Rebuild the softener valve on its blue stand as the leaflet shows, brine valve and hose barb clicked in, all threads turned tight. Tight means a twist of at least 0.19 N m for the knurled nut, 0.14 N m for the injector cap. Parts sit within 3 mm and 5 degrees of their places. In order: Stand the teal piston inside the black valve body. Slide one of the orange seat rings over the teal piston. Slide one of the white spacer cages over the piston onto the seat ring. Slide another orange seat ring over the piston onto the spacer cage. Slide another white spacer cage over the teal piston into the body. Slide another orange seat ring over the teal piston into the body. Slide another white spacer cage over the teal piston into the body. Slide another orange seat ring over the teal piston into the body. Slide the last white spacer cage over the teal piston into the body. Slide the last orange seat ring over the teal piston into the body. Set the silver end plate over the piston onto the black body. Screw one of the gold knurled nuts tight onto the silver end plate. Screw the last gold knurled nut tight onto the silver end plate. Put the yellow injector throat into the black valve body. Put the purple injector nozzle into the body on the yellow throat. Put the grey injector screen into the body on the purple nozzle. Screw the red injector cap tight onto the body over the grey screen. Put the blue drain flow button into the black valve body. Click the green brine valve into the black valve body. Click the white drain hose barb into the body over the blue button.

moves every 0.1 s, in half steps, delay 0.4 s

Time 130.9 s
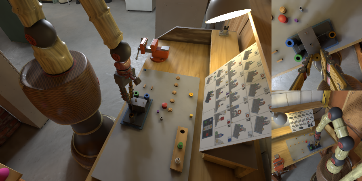C548 R477650374500600500431500428023e430489392

R497496501500604500500
R497496501500604500500
R497496501500604500500
R497496501500604500500
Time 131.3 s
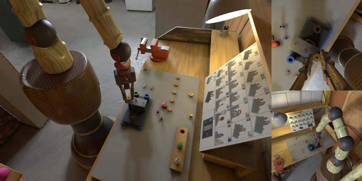C548 R477650374500600500401500487022e430489392

R497496501500604500500
R497496501500604500500
R497496501500604500500
R497496501500604500500
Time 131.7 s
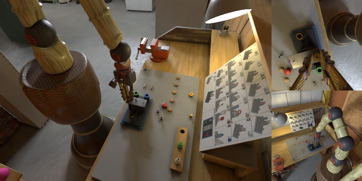C548 R477650374500600500421500561021e430489392

R497496501500604500500
R497496501500604500500
R497496501500604500500
R499496502500604500500
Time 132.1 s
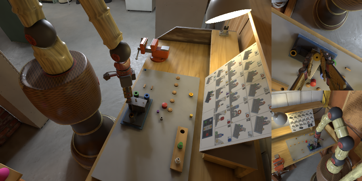C548 R476650374500600500488500599021e430489392

R499496502500606500500
R499496502500606500500
R499496502500604500500
R499496502500604500500
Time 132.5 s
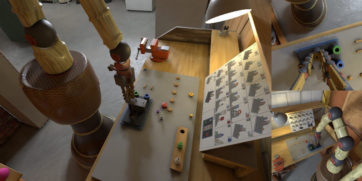C548 R476650374500600500562500579021e430489392

R499496502500604500500
R499496502500604500500
R499496502500604500500
R499496502500604500500
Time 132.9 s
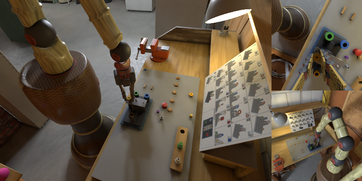C548 R476650374500600500598500521021e430489392

R499496502500604500500
R500496500500604500500
R500496500500604500500
R500496500500598500500
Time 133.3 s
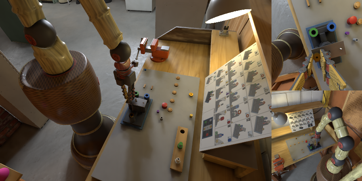C548 R476650374500600500578500438021e430489392

R500496500500560500500
R500496500500520500500
hold
hold
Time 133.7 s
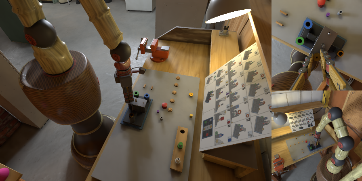C548 R476650374500600500511500401021e430489392

R500496500500498500510
R500496500500496500507
R500496500498490499500
R498496499498482499500
R497496501500462500500
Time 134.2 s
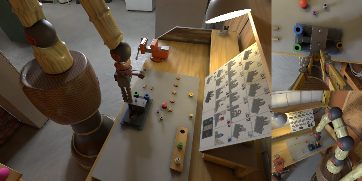C548 R476650374500600500484500401021e430489392

R497496503500440500500
R497496501500420500500
R496496500500404500500
R496498500500398500500
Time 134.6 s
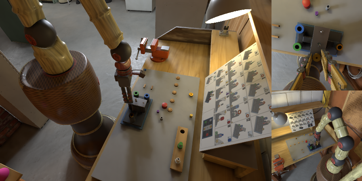C548 R477650374500600500494500400029e430489392

R497498501500396500500
R497498501502396501500
R497496501502396501500
R497496501500396500500
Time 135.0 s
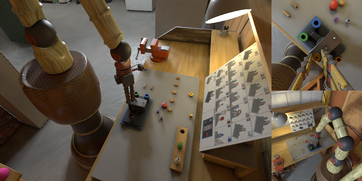C548 R476650374500600499555500416029e430489392

R497496501500396500500
R497498501500396500500
R497498501501396498500
R497496501500396500500
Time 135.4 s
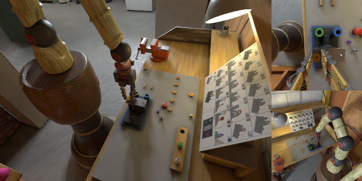C548 R477650374500600500598500480029e430489392

R497496501500396500500
R497496501500396500500
R498498499500396500500
R498496499500396500500
